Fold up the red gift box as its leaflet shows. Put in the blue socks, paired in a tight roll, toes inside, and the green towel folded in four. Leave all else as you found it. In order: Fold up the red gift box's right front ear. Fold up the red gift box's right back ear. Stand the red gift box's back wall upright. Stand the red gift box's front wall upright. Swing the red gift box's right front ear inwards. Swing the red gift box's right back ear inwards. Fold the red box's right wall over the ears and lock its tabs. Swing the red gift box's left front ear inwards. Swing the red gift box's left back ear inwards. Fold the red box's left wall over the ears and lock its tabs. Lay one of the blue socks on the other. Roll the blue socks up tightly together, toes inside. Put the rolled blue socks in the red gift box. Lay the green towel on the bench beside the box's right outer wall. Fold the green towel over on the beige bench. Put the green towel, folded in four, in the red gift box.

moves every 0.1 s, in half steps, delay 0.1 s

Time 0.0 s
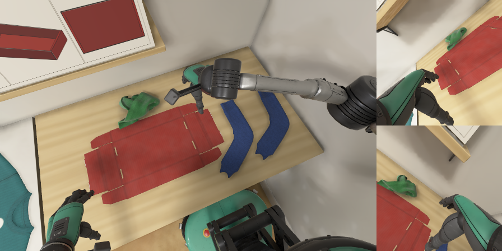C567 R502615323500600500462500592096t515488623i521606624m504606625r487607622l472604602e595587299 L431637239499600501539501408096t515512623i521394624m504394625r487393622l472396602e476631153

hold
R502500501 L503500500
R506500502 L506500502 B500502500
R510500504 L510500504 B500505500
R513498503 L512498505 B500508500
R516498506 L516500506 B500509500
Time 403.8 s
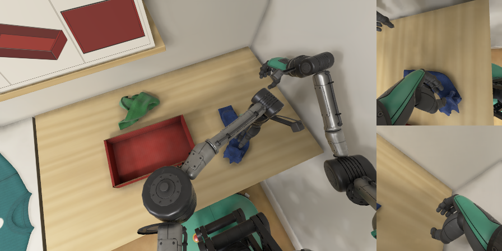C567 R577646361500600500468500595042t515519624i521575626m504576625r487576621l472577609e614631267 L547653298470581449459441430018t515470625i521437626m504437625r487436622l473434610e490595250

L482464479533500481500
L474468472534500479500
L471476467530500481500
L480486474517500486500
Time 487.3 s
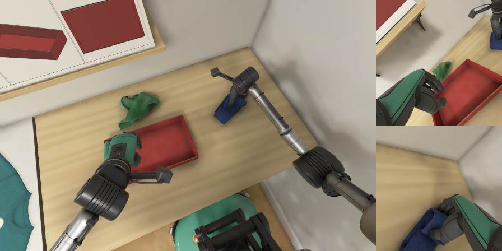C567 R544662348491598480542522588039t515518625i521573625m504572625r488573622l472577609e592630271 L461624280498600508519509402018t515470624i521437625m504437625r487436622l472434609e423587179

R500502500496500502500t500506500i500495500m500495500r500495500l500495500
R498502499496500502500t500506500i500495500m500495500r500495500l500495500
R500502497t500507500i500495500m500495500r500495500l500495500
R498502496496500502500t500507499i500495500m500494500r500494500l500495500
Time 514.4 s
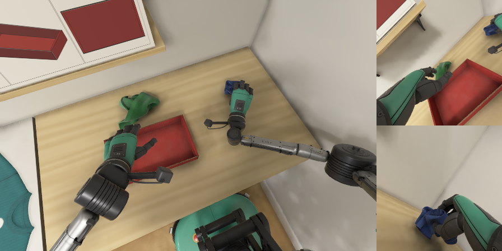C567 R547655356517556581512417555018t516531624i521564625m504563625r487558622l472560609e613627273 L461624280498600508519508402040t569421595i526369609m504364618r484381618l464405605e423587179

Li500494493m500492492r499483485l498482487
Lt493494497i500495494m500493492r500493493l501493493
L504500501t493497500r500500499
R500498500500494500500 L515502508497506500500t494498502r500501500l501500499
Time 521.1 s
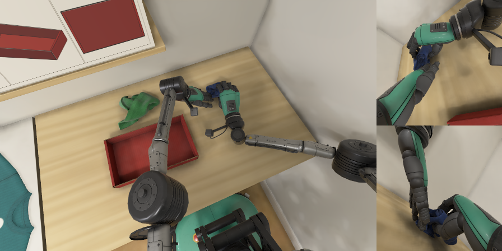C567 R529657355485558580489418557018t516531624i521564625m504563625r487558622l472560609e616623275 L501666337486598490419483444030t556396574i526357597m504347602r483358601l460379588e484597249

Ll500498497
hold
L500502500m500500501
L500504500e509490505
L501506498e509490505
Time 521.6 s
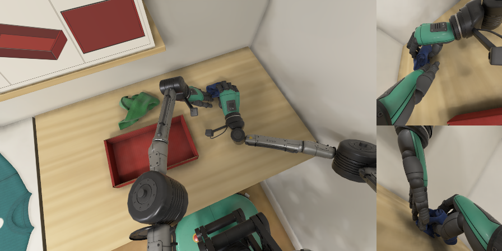C567 R529657355485558580489418557018t516531624i521564625m504563625r487558622l472560609e616623275 L501666337486599490419483444030t556396574i526357597m505346601r483358601l461380588e484597249

Le505494504
R499500504
R498500509 Lm500503503
R498496514 L498502499
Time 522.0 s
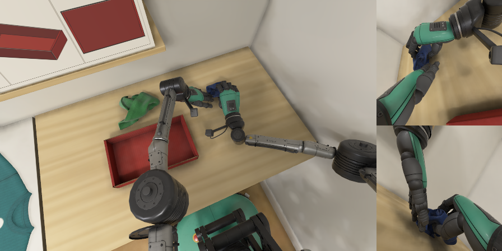C567 R529657355485558580489418557018t516531624i521564625m504563625r487558622l472560609e616623275 L501667337486599491419483444031t556396574i526357597m504345600r483358601l461379588e484596249

R497496516 Lm500504504
R495496517
R495498517 Lm499504505
R497496519
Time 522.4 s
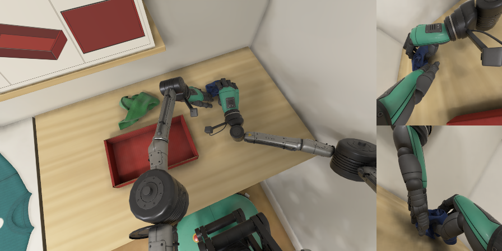C567 R529657358485558580489418557018t516531624i521564625m504563625r487558622l472560609e614623276 L501667337486599491419484444030t556396574i526357597m505346600r483358601l461379588e484596249

R498496517 Lm499504505
R498498514
R498498509
R498498506
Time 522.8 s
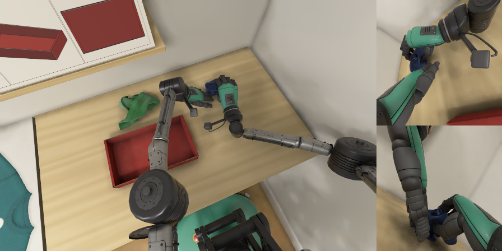C567 R528656361485558580489418557018t516531624i521564625m504563625r487558622l472560609e613622276 L501667337487599491419484444030t556396574i526357597m504346602r483358601l461379588e484596250

hold
R500500500
hold
hold
R499500504 Lm500503503l500501501
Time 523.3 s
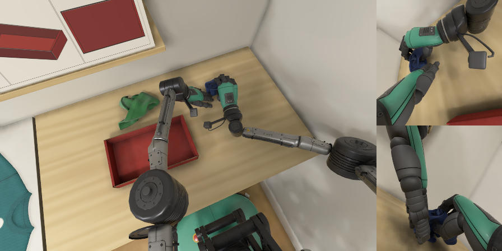C567 R528656362485557580489418556018t516531624i521564625m504563625r487558622l472560609e612622277 L501667337487599491419484444030t556396574i526357597m504346602r483358601l461379588e484596249

R499500510 Ll499498497
R498502511 Lm500504503
R499504507
R499508502 Lm500503503
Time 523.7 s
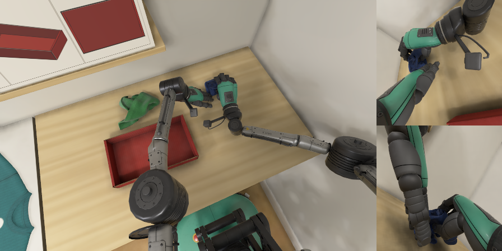C567 R528656364485557580489418556018t516531624i521564625m504563625r487558622l472560609e612622277 L501667337486599491419484444029t556396574i526357597m504347602r483358601l461380588e484596249

R501512496 Lm500505505
R502512491 Lm500504505
R501508490
R502504489 Lm500504505
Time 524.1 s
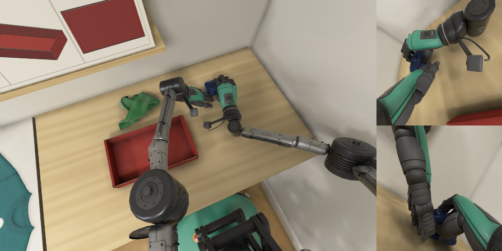C567 R528658363485558580489418557018t516531624i521564625m504563625r487558622l472560609e611623276 L501667337486599491419483444029t556396574i526357597m504347602r483358601l460379588e485596250

R502502486 Lm500503504
R503502487 Lm501502503
R502500491
R501500496 Lm500502502
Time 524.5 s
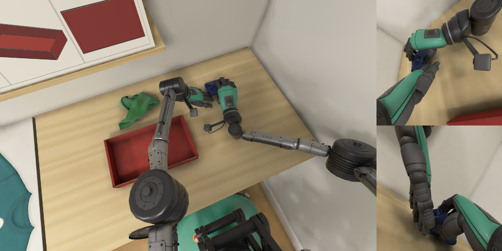C567 R528659360485557580489418556018t516531624i521564625m504563625r487558622l472560609e612624276 L501667337486599491419484444030t556396574i526357597m504347603r483358601l460379588e484596250

hold
Lm500502501
Lm500502502
Ll500501501
Lr500501500l500498497
Lr500497496
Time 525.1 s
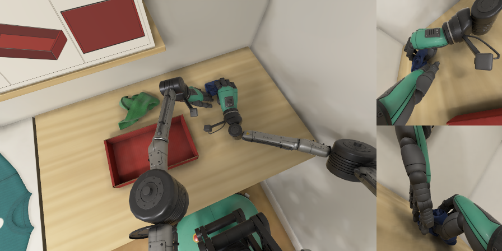C567 R528659360485557580489418556018t516531624i521564625m504563625r487558622l472560609e613624275 L501667337486599491419483444030t556396574i526357597m504347602r483358601l460380588e484596249

hold
hold
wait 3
R501498498t499499500i500501500m500501500r500502500l500502500
R501496498t499496500i500504500m500504500r500507500l500507500
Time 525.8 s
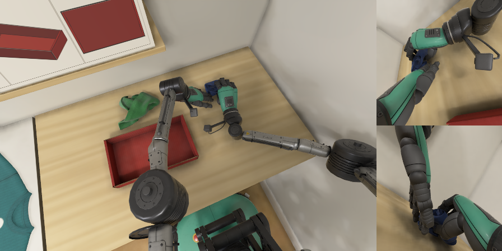C567 R528659360485557580489418556018t516531624i521564625m504563625r487558622l472560609e613624275 L501667337486599491419483444030t556396574i526357597m504347602r483358601l461379588e484596249

R500494500t499493500i500506500m500507500r500512500l499512500
R499494502t500493500i500506500m500507500l500511500
Rr500507500
R501498498 Lm501502503
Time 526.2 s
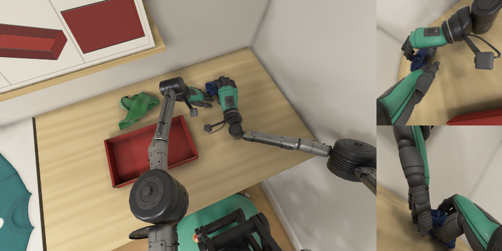C567 R528658360485557580489418556032t515524624i521570625m504570625r487570622l472572609e613623275 L501667337486599491419483444030t556396574i526357597m504347602r483358601l461379588e484596249

R502498494
R504500490
R505500486 Lm500503503
R506500481500502500500e510498501 Lm500504504
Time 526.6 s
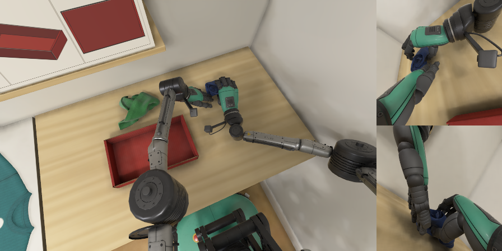C567 R529658358485558580489418557034t515522624i521571625m504571625r487572622l472573609e614623275 L501667337486599491419484443030t556396574i526357597m505347602r483358601l461379588e484596249

R507498480500504500500 Lm500503503
R507498480499504502500 Lm500502501
R507498480497504500500 Ll500501501
R507498480497504500500 Lm500502501l499498497
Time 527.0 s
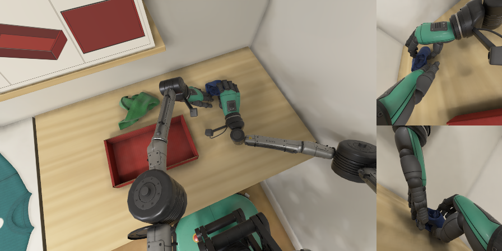C567 R530658354486558580491418557034t515522624i521571625m504571625r487572622l472573609e616623275 L501667337487599491419484443030t556396574i526357597m504347602r483358601l461379588e484596249

R506496481498506499500 Lm500503503r500501500
R506494484496506499500 Lr499497496
R502490486496508499500
R502488489496508499500 Lr499495494
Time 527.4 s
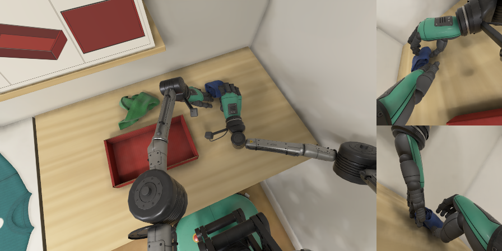C567 R532657351490560579493420560034t515522624i521571625m504571625r487572622l472573609e617624274 L501667337486599490419483444029t556396574i526357597m504347601r483359603l460379588e484596249

R501488490496506499500
R501490496497504500500 Lm501503504r500497496
Lr500501500
hold
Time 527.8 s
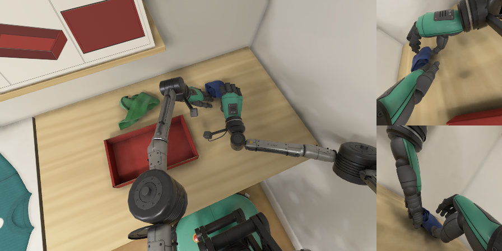C567 R532655349493562578495421561034t515522624i521571625m504571625r487572622l472573609e617624273 L501667337486599490419483444030t556396574i526357597m504347602r482358601l460379588e484596249

R500500500 Lm501502503r500497496
Lr500495494
Lr500494493
R500502500498498499500 Lr500496495
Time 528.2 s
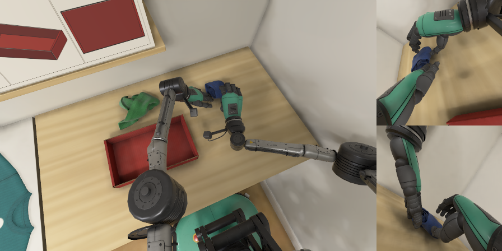C567 R532655349493562578495421561034t515522624i521571625m504571625r487572622l472573609e617624273 L501667337486599490419483443030t556396574i526357597m505347602r483359602l460379588e484596249

R502504501496496499500 Lm500502502
R500504503494494500500 Lr500501500
R500504506493494499500 Lr500501500
R498504509493494499500 Lr499497496
